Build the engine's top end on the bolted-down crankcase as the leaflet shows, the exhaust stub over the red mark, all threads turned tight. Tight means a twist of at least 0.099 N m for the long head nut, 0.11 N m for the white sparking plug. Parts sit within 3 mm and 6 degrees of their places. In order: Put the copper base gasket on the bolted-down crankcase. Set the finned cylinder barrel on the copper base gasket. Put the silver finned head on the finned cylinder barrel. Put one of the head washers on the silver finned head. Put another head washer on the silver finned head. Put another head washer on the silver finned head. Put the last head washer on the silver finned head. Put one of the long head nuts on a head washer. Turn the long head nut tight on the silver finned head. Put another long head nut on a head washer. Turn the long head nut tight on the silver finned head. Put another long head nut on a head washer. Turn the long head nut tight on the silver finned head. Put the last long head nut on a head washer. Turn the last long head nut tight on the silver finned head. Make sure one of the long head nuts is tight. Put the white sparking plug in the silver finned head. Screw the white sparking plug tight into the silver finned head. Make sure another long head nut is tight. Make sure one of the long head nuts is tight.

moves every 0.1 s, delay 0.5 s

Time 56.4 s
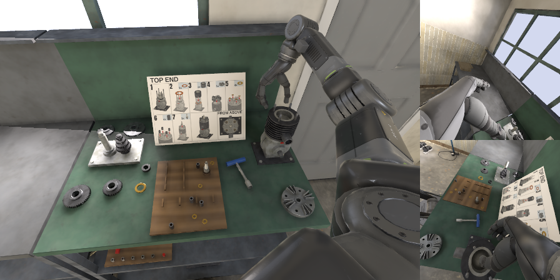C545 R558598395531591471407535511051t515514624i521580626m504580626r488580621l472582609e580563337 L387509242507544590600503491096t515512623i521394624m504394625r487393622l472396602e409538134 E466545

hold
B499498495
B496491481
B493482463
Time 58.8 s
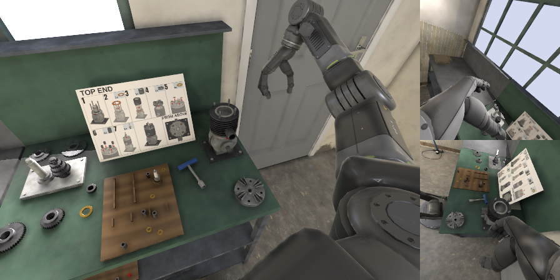C545 R558590395531590471407536511051t515514624i521580626m504580626r488580621l472582609e579560339 L387510242507544590600503491096t515512623i521394624m504394625r487393622l472396602e409538134 E466545

R482546473506512499500
R481544472506512499500
R480543471505512500500
R479542469504512500500
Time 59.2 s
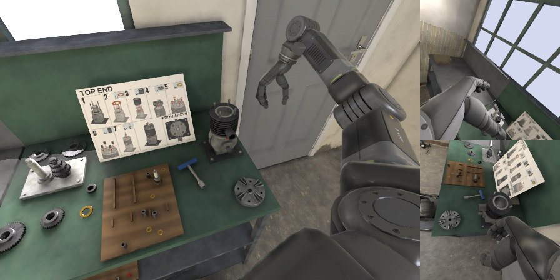C545 R556602393529591471410536523045t515517624i521577626m504578626r488578621l472581609e584565335 L387509242507544590600503491096t515512623i521394624m504394625r487393622l472396602e409538134 E466545

R478542468504512500500
R478540467505511499500
R477538466505511499500
R476535465504511499500
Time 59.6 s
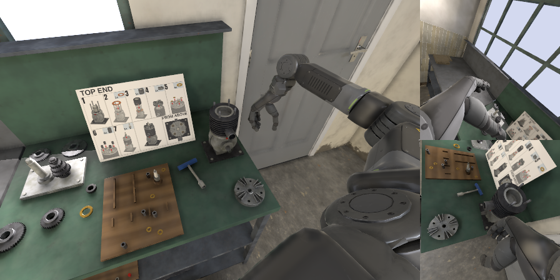C545 R549621383527593474416536541047t515516624i521578626m504578626r488578621l472581609e598568324 L387509242507544590600504491096t515512623i521394624m504394625r487393622l472396602e409538134 E466545

R475533464504511500500
R478525470503508500500e498509500
R483517477502506500500
R491507489
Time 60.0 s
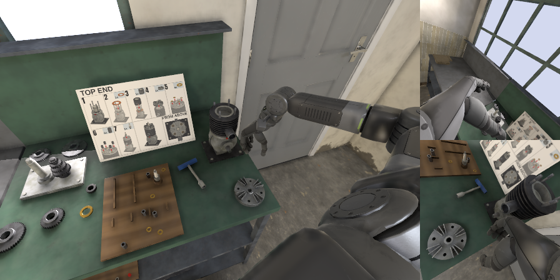C545 R540639369524594476424533556047t515516624i521578626m504578626r488578621l472581609e604566319 L387509242507544590600503491096t515512623i521394624m504394625r487393622l472396602e409538134 E466545

R497503496
hold
R500500501500500500500
hold
